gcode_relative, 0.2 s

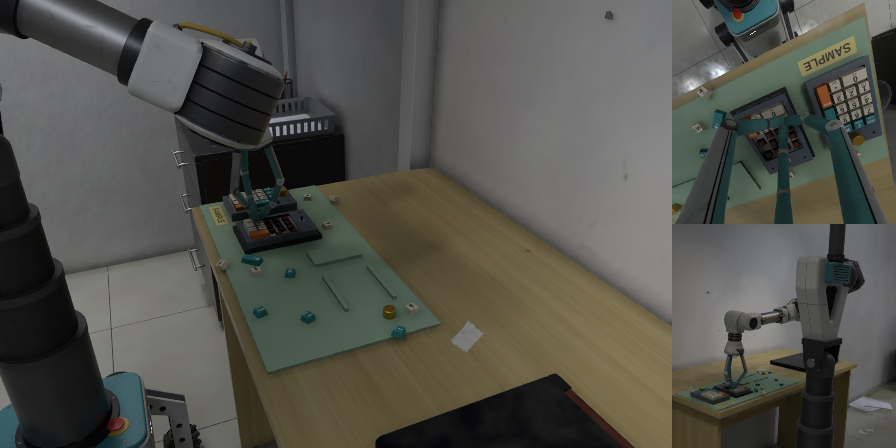R 428 -6 43, 1 0 -100, 81 59 1, 0, tips 0 -6 199, 5 2 198, -5 2 198. Base. Camera 222 -959 528, 32 82 -47, 93 -37 -2

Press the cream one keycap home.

M100 (base) -0.3 0.0 0.0
